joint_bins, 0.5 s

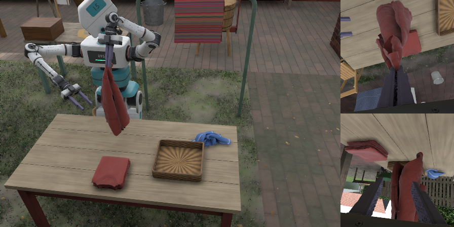R joints 114 45 -130 118 116 1 -21, 487 -5 1027, 37 81 -45, -91 41 0, 61. L joints 136 36 -86 78 104 -104 40, 502 206 1346, 47 -6 -88, 11 99 0, 3. Torso joints 377. Base. Camera 1881 855 2106, -78 -17 -60, -19 98 -3

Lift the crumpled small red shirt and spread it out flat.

128 128 128 128 128 128 128 121 128 127 128 128 128 128 130 9 128 128 128 128
